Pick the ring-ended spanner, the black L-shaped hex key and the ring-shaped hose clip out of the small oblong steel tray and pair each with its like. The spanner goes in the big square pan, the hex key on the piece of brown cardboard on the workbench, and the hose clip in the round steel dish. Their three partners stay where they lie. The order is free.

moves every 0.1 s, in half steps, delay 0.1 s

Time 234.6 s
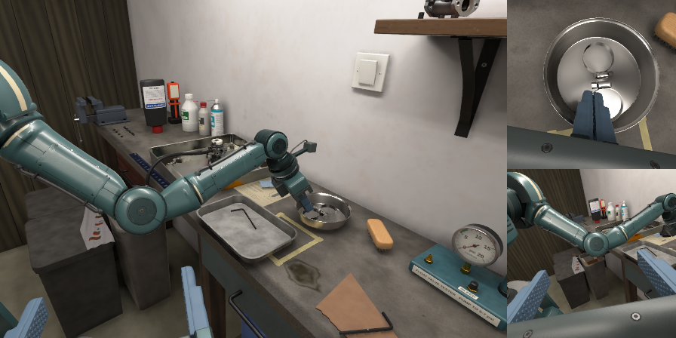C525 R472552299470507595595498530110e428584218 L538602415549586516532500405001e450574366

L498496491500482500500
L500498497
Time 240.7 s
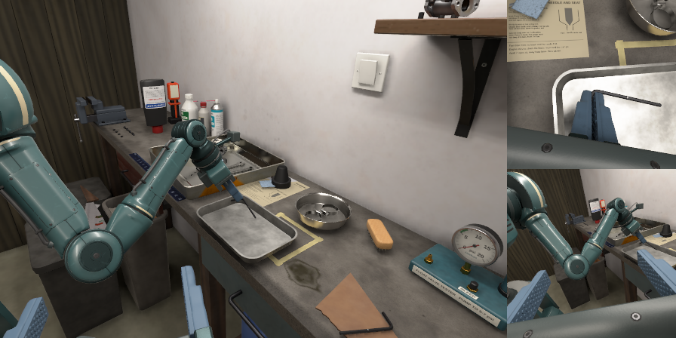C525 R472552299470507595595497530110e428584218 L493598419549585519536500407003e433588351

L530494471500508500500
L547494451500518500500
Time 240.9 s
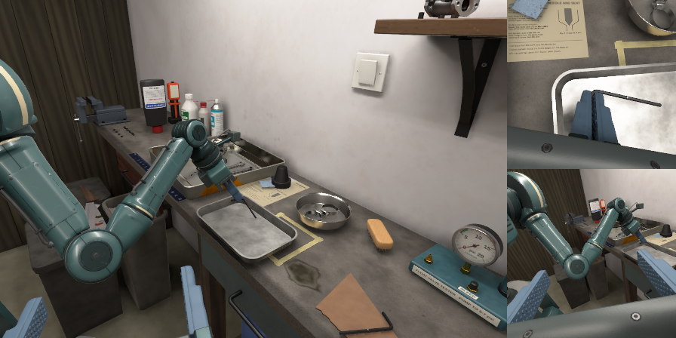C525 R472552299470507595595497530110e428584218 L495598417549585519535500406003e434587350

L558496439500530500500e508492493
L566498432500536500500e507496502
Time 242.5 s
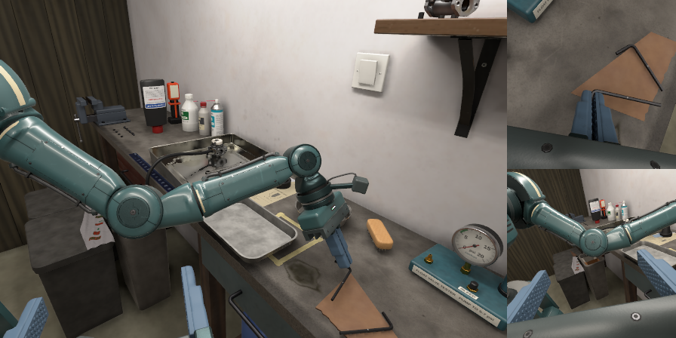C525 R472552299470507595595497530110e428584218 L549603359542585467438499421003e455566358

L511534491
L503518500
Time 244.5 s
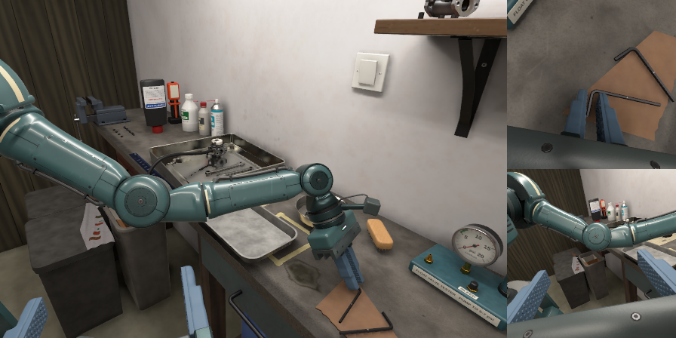C525 R472552299470507595595497530110e428584218 L552609357541585466436500423013e456565359

L498460501
L496430501
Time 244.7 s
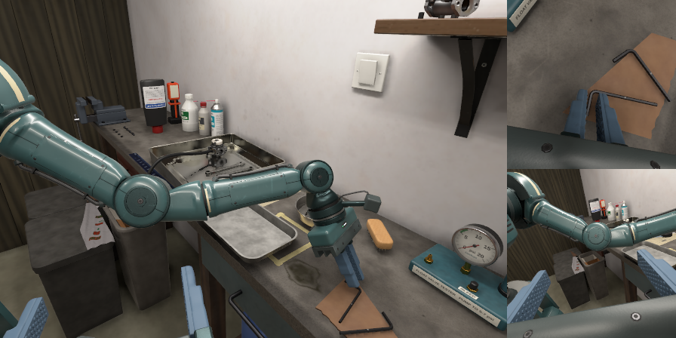C525 R472552299470507595595497530110e428584218 L552604357541585466436500423013e456565359

L489408499500500500537
L473400500
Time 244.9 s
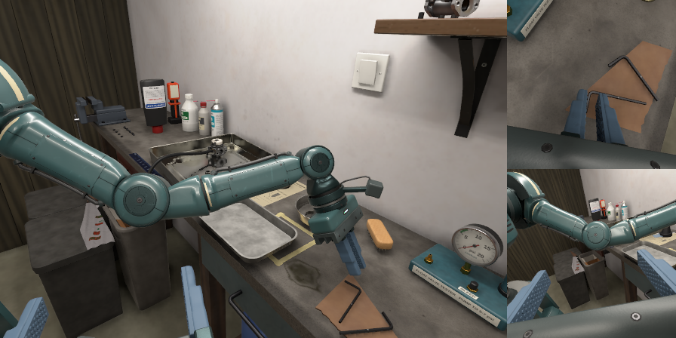C525 R472552299470507595595497530110e428584218 L551597357541585466436501423014e456564358

L454408502
L429438506498500501500
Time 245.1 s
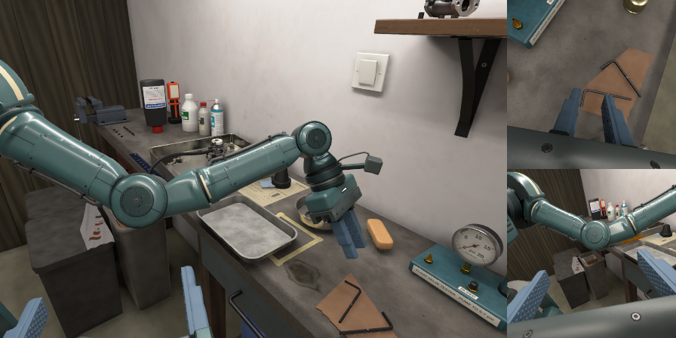C525 R472552299470507595595497530110e428584218 L548587357542585467436501423031e456563356

L412474508e463556487
L420500503e460564506
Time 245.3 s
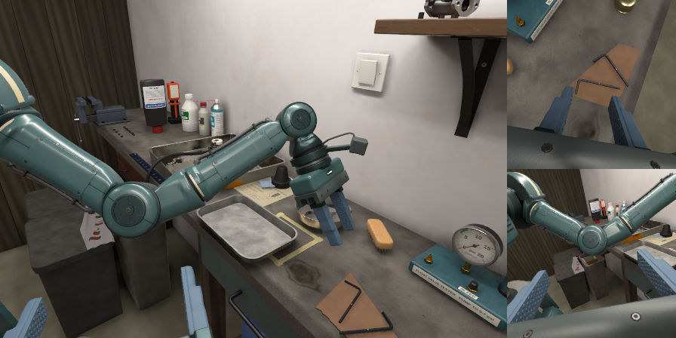C525 R472552299470507595595497530110e428584218 L539581358542584466437500423049e454565352

L444510503e468548515
L470508502e482526510
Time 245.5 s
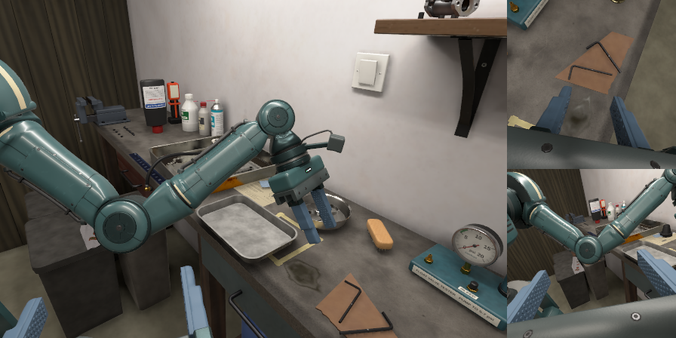C525 R472552299470507595595497530110e428584218 L532581358542584466437500423050e450572353

hold
hold
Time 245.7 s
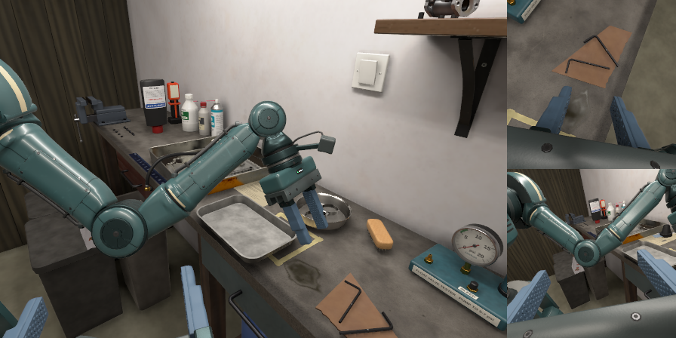C525 R472552299470507595595497530110e428584218 L529581359542585466437500423050e448575354

L500502500
L500502500
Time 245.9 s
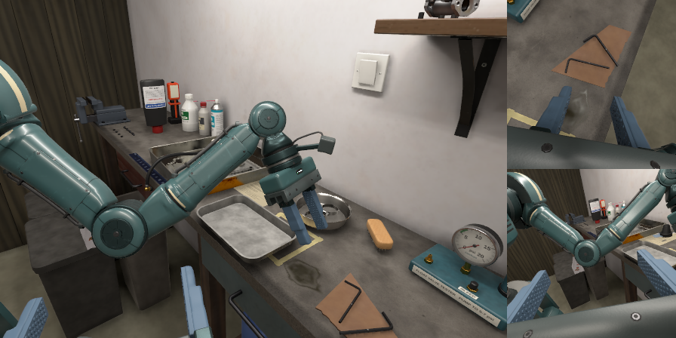C525 R472552299470507595595497530110e428584218 L529581358541585466437500423050e448576354

hold
hold
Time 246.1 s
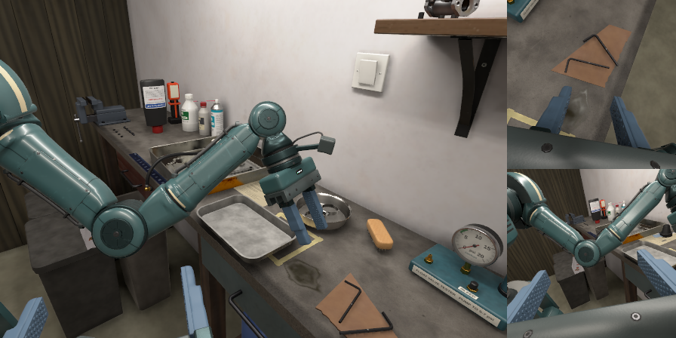C525 R472552299470507595595497530110e428584218 L529582358541585466436500423050e448576354

hold
hold
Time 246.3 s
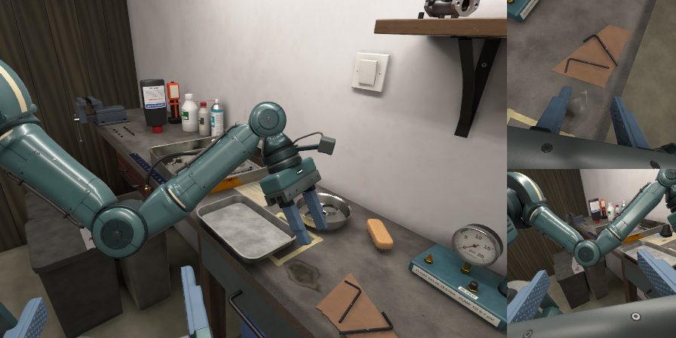C525 R472552299470507595595497530110e428584218 L529582358541585466436500423050e448576354

hold
hold
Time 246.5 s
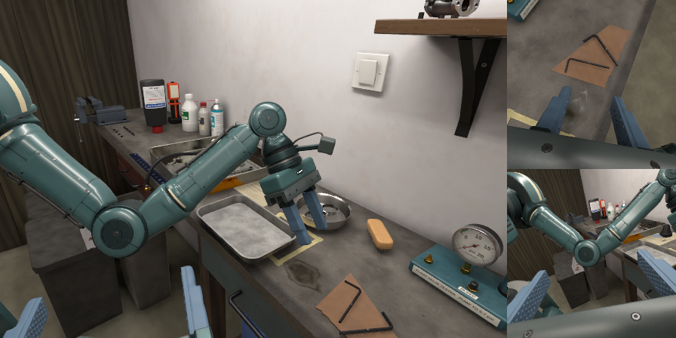C525 R472552299470507595595497530110e428584218 L529582358541585466436500423050e448576354

done
